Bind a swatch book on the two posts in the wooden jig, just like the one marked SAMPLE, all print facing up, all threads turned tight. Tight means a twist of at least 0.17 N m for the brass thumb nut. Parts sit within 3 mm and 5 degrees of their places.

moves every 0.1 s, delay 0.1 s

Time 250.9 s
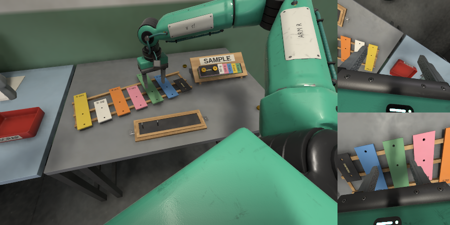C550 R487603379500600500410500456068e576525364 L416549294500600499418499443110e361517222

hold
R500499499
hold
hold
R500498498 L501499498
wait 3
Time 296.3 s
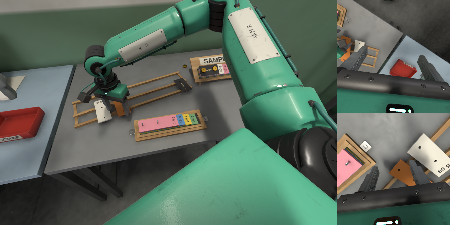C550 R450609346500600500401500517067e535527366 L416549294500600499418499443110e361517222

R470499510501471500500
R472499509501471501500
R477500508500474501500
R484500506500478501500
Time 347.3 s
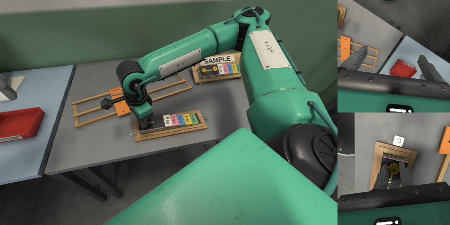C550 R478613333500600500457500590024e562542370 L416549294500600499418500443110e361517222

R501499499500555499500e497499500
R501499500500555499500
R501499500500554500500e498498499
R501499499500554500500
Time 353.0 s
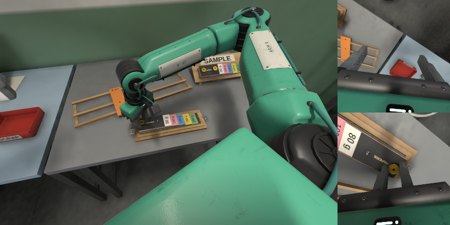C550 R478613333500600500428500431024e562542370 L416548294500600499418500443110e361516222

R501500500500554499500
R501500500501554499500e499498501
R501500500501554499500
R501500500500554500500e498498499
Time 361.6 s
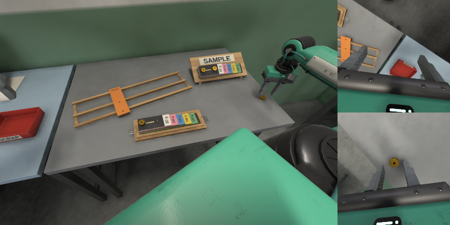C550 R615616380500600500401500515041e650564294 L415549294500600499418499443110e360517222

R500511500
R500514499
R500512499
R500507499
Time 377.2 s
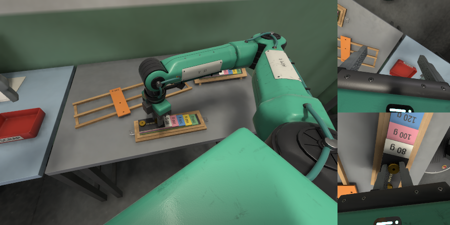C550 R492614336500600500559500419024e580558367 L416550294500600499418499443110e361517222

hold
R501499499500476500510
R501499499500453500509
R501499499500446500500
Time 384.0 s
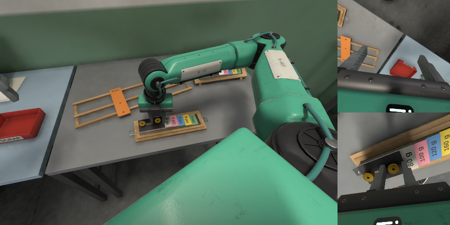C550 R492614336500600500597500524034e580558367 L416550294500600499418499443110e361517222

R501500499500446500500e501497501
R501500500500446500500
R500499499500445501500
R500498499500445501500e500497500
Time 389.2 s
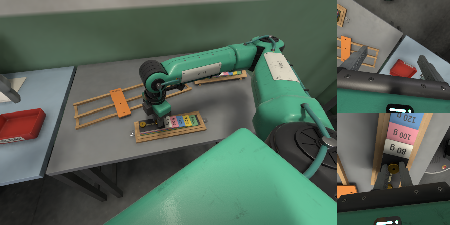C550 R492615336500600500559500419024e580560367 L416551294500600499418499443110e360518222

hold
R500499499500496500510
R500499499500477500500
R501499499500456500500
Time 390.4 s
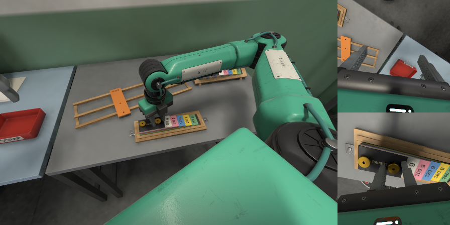C550 R492615336500600500565500576034e580558367 L416551294500600499418499443110e360518222

R500500499500445500500
R500499499500445501500e499497500
R501499499500446501500
R501499499500446500500
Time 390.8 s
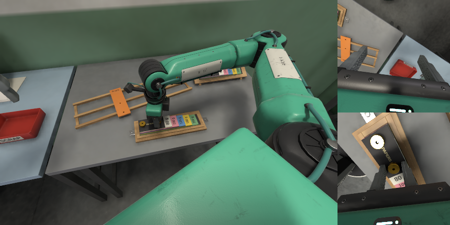C550 R492614336500600500488500599034e580556367 L416550294500600499418499443110e361517222

R500499499500446500500
R500499499499446500500e498498500
R500499499499445500500
R500499499500445500500
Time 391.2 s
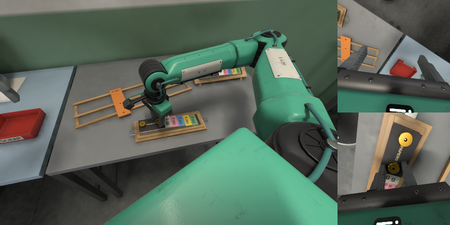C550 R492615336500600500418500557034e580557367 L416551294500600499418500443110e360518222

R501500499500446500500
R500499500500446501500e499498500
R500499500500445501500
R501499499500445500500
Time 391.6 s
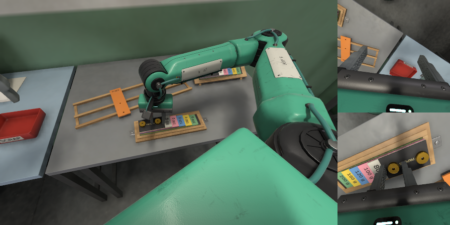C550 R492614336500600500402500478034e580555367 L416550294500600499418499443110e361517222

R501499499500446500500e497496500
R500499499500446500500
R500499499500446500500
R500499499500445500500
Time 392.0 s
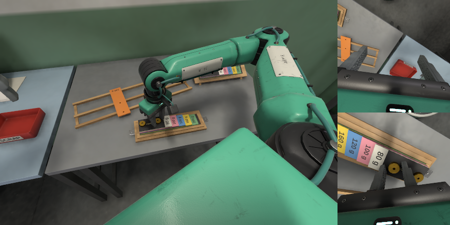C550 R492614336500600500450500413034e580555367 L416550294500600499418499443110e361517222

R500499499500445500500e500498501
R501499499500450500500
R501499499500469500500
R500499499500489500500
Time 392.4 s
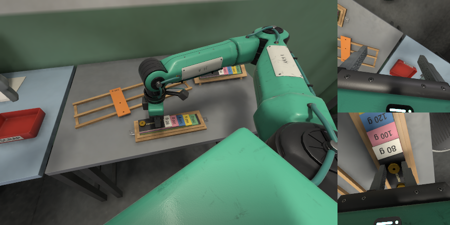C550 R492614336500600500517500401034e580554367 L416550294500600499418499443110e361517222

hold
hold
R500500499500523500467
R501500499500546500500e500499500
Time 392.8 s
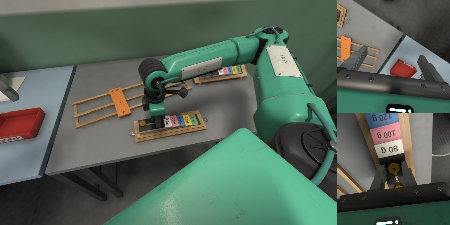C550 R492614336500600500504500400028e580554367 L416550294500600499418499443110e361517222

R501499500500554500500
R501499500500554500500
R501499499501554499500
R501499499501554499500
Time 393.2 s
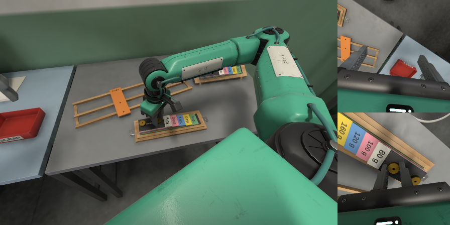C550 R492614336500600500430500429024e580555367 L416550294500600499418499443110e361517222

R501499499500554500500e500499500
R501499499500554500500
R501499499500554500500
R501499499500553500500
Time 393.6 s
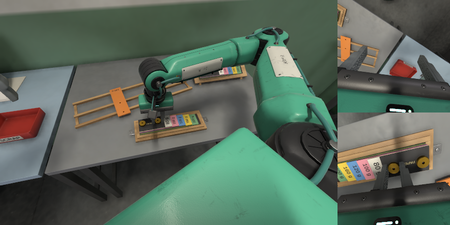C550 R492614336500600500400500503024e580555367 L416550294500600499418499443110e361517222

R501499499500553499500e497501500
R501499499500554499500
R500499499501554499500
R500499499501554500500e500500501
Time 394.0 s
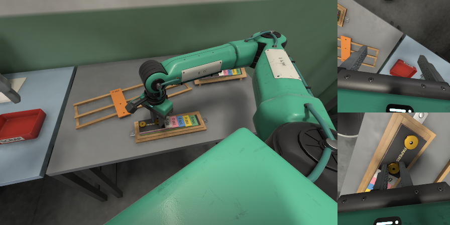C550 R492615336500600500434500575024e580558367 L416551294500600499418499443110e360518222

R500499499500554500500
R500499499500554500500
R500499499500554500500
R501499499500551500500e500499500
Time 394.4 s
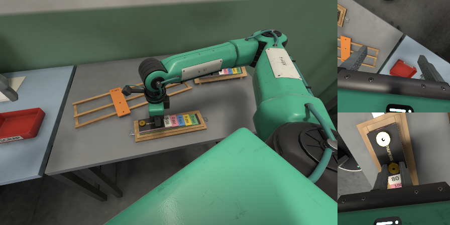C550 R492614336500600500510500600024e580557367 L416550294500600499418499443110e361517222

R501499499500535500500
R501499499500518500500
R500499499500510500500
R500499499500508500500
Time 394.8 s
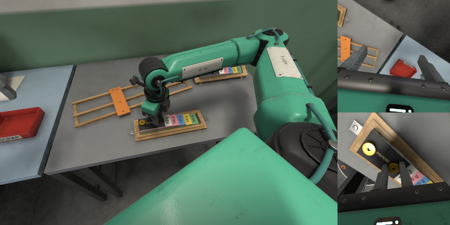C550 R492613336500600500544500590024e580555367 L416549294500600499418499443110e361517222

R500499499500508500500
R500499499500508500500
R501499499500508500500
R501499499500508500500
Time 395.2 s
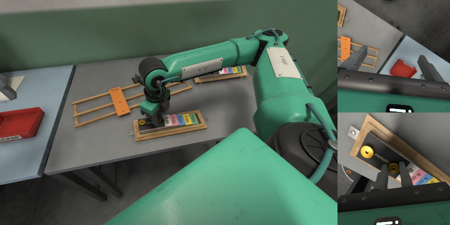C550 R492613336500600500554500584024e581556367 L416549294500600499418499443110e361517222

R501499499500508499500
R500499499500509499500
R500499499500509500500
R501499499500498500500
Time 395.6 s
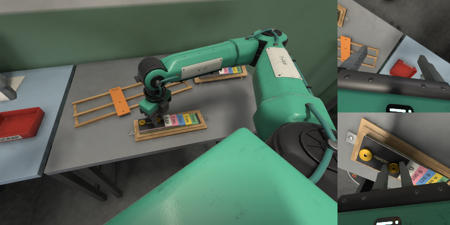C550 R492613336500600500564500577024e580556367 L416549294500600499418499443110e361517222

hold
hold
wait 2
R500499499500500500510
hold
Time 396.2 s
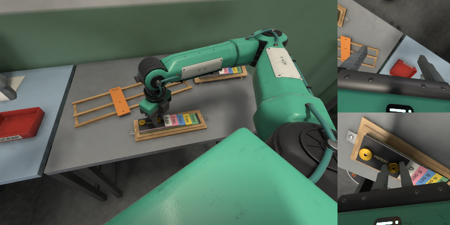C550 R493613336501600500561500580024e580556367 L416549294500600499418499443110e361517222

hold
hold
R500498499
R500492499
R498486499
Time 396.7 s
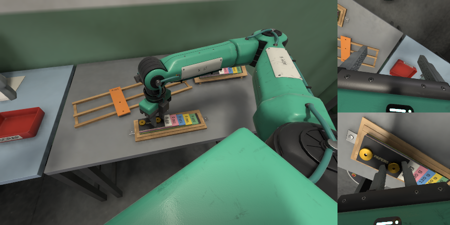C550 R492612336501600500561500580034e580555367 L416549294500600499418499443110e361517222

R486489496
R473495494
R467498493
R469500493501500501500
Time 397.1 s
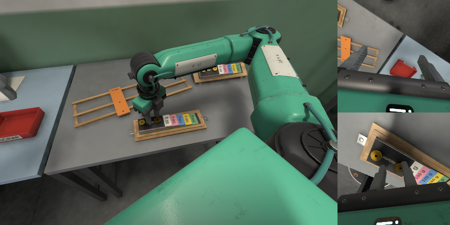C550 R484609335501600500561500580034e568555370 L416549294500600499418499443110e361517222

R482506495
R495511497e494503501
R501510499
R501506499
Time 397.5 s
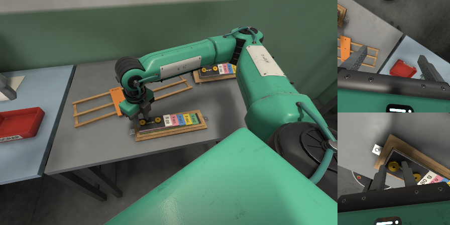C550 R478612333500600500561500580034e563556370 L416549294500600499418499443110e361517222

R500503499
hold
hold
hold
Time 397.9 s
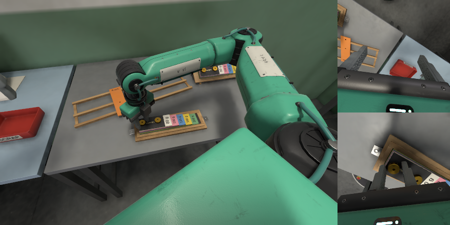C550 R478613333500600500561500580034e563556370 L416549294500600499418500443110e361517222

R501499500500510500466
R501499500500520500500
R500499499500523500500
R500499499500522500500
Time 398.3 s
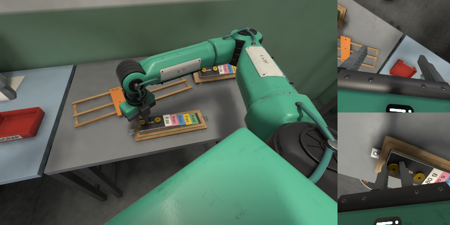C550 R478613333500600500577500563024e563557370 L416549294500600499418500443110e361517222

R501499499500517500500
R501499499500511500500
R501499499500509500500
R501499500500508500500
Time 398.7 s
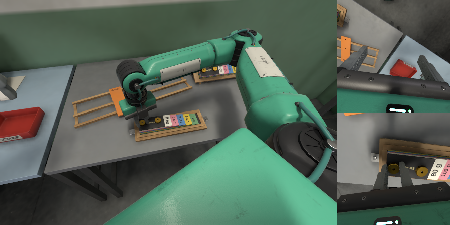C550 R478613333500600500588500547024e563557370 L416549294500600499418500443110e361517222

R501499500500508500500
R501499500500508500500
R501499499500508500500
R501499499500508500500
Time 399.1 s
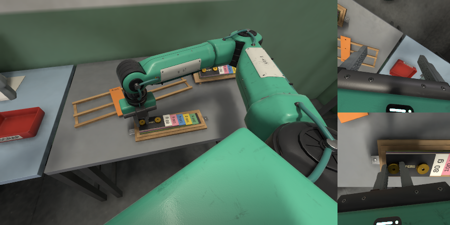C550 R478613333500600500593500536024e564558370 L416549294500600499418500443110e361517222

R501499499500508500500
R501499500500508499500
R501499500500508499500
R501499500501509500500e498496500
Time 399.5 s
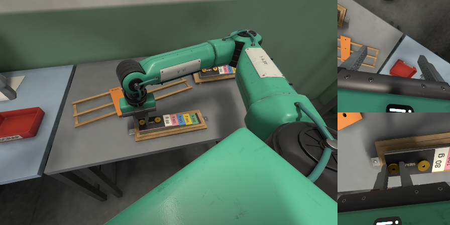C550 R478613333500600500597500525024e563558370 L416549294500600499418500443110e361517222

R501499499501515500500
R501499499500520500500
R501499499500517500500
R501499500500511500500
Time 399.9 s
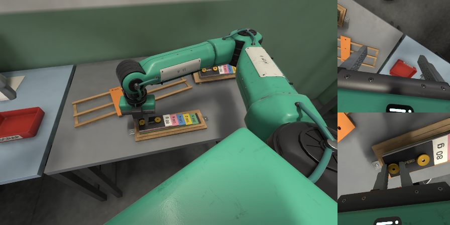C550 R478613333500600500600500502024e563557370 L416549294500600499418500443110e361517222

R501499499500495500500
hold
hold
hold
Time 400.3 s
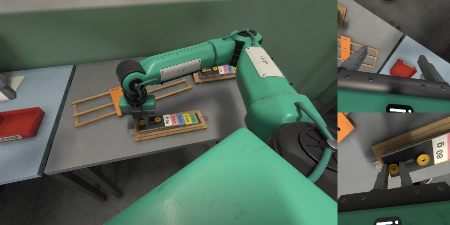C550 R478613333500600500600500506024e563557370 L416549294500600499418500443110e361517222

hold
R500499499500499500513
hold
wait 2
R501496500500500500540
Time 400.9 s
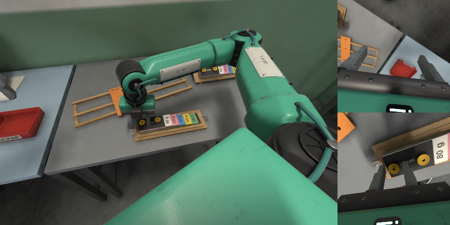C550 R478613333500600500600500506037e563557370 L416549294500600499418499443110e361517222

R501489500500500500540
R500477499500500500523
R500463499
R500454499
